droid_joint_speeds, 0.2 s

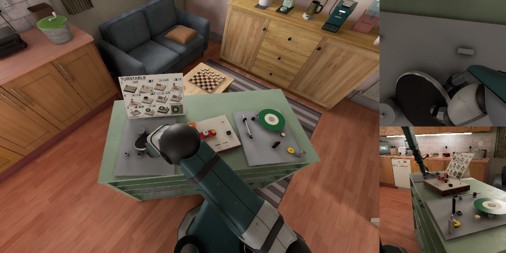R joints -78 64 92 -4 171, 199 629 69, 9 90 -42, 4 -42 -91, 10, tips 19 42 122, 24 68 127, 7 66 125. Torso joints 806. Base. Head 32 58. Camera -2 210 903, 45 28 -85, 53 -85 0

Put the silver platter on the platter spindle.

[0.00, 0.01, -0.02, 0.01, 0.00, 0.91, 0.000, -0.011, 0.001, 0.000, 0.000, 0.000, 0.000, 0.000, 0.000, 0.000, 0.000, 0.000, 0.00, 0.00, 0.00]
